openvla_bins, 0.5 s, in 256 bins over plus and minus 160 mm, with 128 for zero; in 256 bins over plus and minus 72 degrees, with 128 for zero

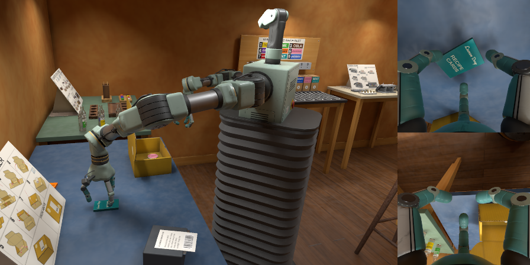R -87 -41 1602, -17 90 40, -33 33 -88, 44, tips 0 -30 133, 26 15 132, -26 15 133. L -359 244 1074, -4 94 35, -97 5 -24, 82, tips 0 50 147, 42 -24 146, -42 -24 147. Base. Camera 660, 5 -94 -35

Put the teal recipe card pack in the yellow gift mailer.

128 128 128 128 128 128 78 128 128 128 128 128 128 128 128 128 127 141 133 128 128 128 155 128 132 128 134 124 128 121 125 128 128 128 128
